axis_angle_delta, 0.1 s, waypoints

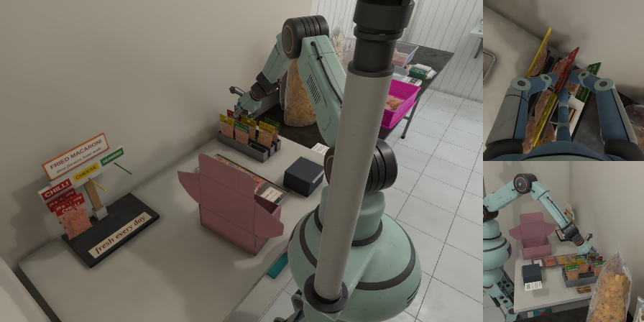R 620 -337 136, 58 -2 -82, 1 -100 3, 22, tips 0 -19 146, 16 9 146, -17 9 147. Base. Camera -147 589 837, 49 -61 -62, -77 -64 1

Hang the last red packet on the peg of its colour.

position: 0.0 0.0 0.1; rotation: 0.44 0.39 0.81 0.4; gripper: 2.1; thumb: 0.0 0.2 0.0; index: -0.2 -0.1 0.0; middle: 0.2 -0.1 0.0
base: 0.0 0.0 0.0
